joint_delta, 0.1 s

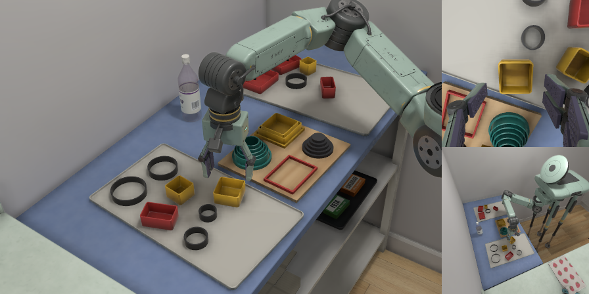R joints 28 109 -80 109 -69 93 -26, 617 220 84, 1 -1 -100, 95 32 0, 79. Torso joints 548. Base. Camera 49 944 883, 49 -61 -62, -81 -59 -6

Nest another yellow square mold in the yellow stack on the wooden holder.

R500498499501497497498500 B500500500
